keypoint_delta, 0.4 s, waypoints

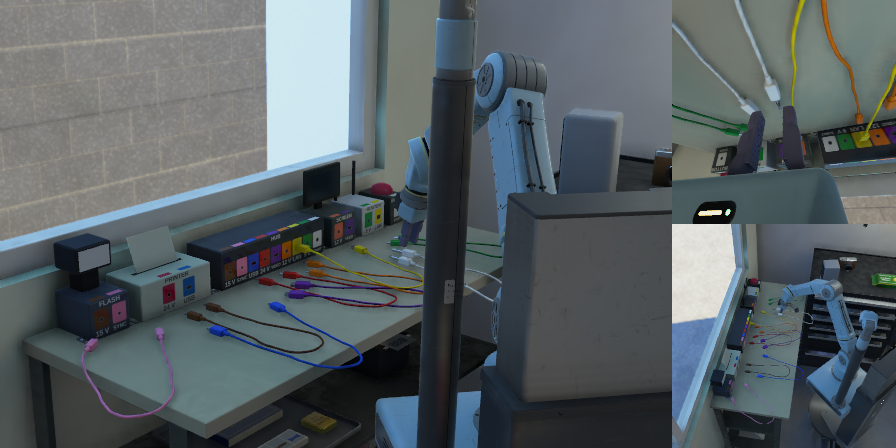R 152 591 1816, -19 97 18, -68 0 -73, 22. Base. Camera 651, 0 29 96, 100 -1 0

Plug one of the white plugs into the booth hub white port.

R506503500501500499501500499 B500500500
